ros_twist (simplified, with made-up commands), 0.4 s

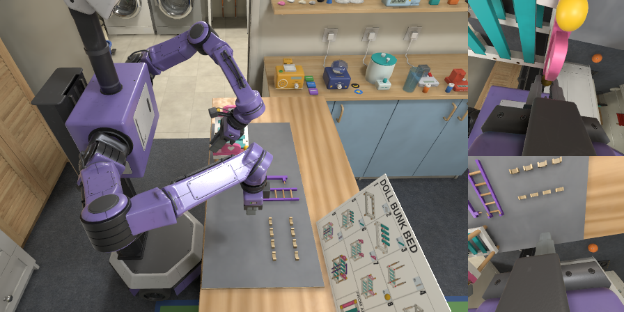R 479 -320 190, 0 0 -100, 0 -100 0, 0. L 364 -63 203, -58 0 -82, 0 -100 0, 20. Base. Camera 434 -801 926, 0 69 -72, 100 -1 -1

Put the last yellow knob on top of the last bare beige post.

right_twist: {linear: {x: 0.000, y: 0.000, z: 0.000}, angular: {x: 0.00, y: 0.00, z: 0.00}}
right_gripper: {position: 0.000}
left_twist: {linear: {x: -0.002, y: -0.001, z: -0.007}, angular: {x: 0.00, y: 0.00, z: 0.00}}
left_gripper: {position: 0.000}
cmd_vel: {linear: {x: 0.000, y: 0.000}, angular: {z: 0.000}}
